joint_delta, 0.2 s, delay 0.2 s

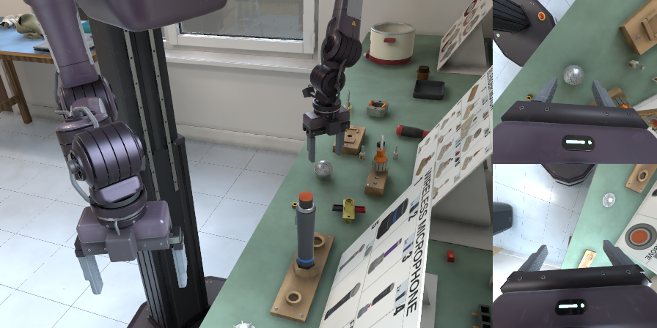R joints -5 -7 23 112 -16 -105 32, 392 -318 1011, 0 0 -100, 64 77 0, 110. L joints 53 72 -124 108 -23 -28 88, 203 339 854, 0 0 -100, 39 92 0, 68. Torso joints 945. Base. Camera 867 -514 1491, -64 56 -52, 68 73 -6

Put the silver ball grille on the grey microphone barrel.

L478469501464521507503500 B500500500
